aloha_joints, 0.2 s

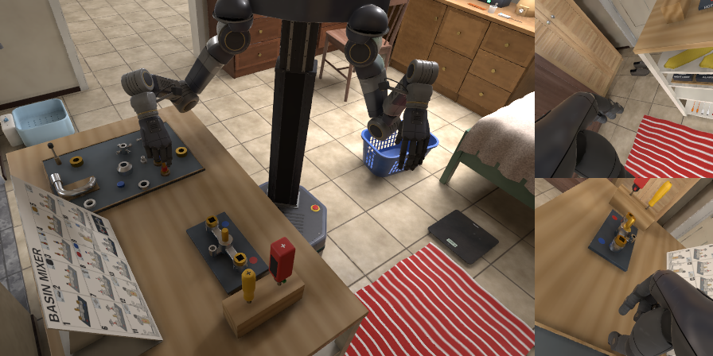R joints 73 42 -47 99 63 -96 -39, 442 -353 962, 1 0 -100, 80 60 1, 13, tips 15 27 125, 15 66 126, 6 43 74, -10 40 66, -21 39 60. L joints 75 30 -32 130 45 -115 -8, 346 350 1017, 0 0 -100, -100 0 0, 96, tips 15 12 123, 21 -106 124, 4 -106 125, -13 -107 122, -28 -104 102. Torso joints 599. Base. Camera 1220 34 1693, -72 -7 -70, -13 99 4
[1.310, 0.526, -0.564, 2.272, 0.780, -2.011, -0.134, 1.00, 0.015, 0.012, 0.123, 0.021, -0.106, 0.124, 0.004, -0.106, 0.125, -0.013, -0.107, 0.122, -0.028, -0.104, 0.102, 1.279, 0.729, -0.828, 1.735, 1.105, -1.682, -0.672, 0.14, 0.015, 0.027, 0.125, 0.015, 0.066, 0.126, 0.006, 0.043, 0.074, -0.010, 0.040, 0.066, -0.021, 0.039, 0.060, 0.599, 0.000, 0.000, 0.000]

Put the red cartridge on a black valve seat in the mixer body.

[1.310, 0.525, -0.565, 2.272, 0.779, -2.010, -0.134, 1.00, 0.015, 0.012, 0.123, 0.021, -0.106, 0.124, 0.004, -0.106, 0.125, -0.013, -0.107, 0.122, -0.028, -0.104, 0.102, 1.372, 0.729, -0.805, 1.688, 1.171, -1.757, -0.834, 0.14, 0.015, 0.027, 0.125, 0.015, 0.066, 0.126, 0.006, 0.043, 0.074, -0.010, 0.040, 0.066, -0.021, 0.039, 0.059, 0.599, 0.000, 0.000, 0.000]
